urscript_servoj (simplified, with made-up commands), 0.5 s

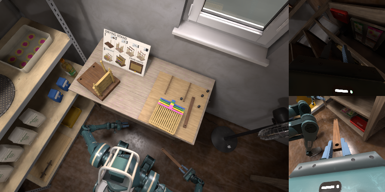R joints 67 93 -119 83 -10 64 51, 276 -441 150, 25 80 -54, 93 -35 -10, 26. L joints 31 58 -90 79 33 34 50, 409 231 31, 57 -74 -35, 53 66 -53, 36. Torso joints 31. Base. Camera 179 -98 1850, 31 16 -93, 47 -88 0
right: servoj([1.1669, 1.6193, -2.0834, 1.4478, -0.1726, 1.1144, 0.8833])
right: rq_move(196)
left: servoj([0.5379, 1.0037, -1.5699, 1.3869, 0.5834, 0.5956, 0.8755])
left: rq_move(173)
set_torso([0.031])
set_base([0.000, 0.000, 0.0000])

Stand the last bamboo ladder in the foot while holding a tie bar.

right: servoj([1.1679, 1.6212, -2.0821, 1.4503, -0.1724, 1.1157, 0.8839])
right: rq_move(255)
left: servoj([0.4708, 0.8903, -1.3675, 1.3329, 0.6906, 0.4824, 0.3998])
set_torso([0.030])
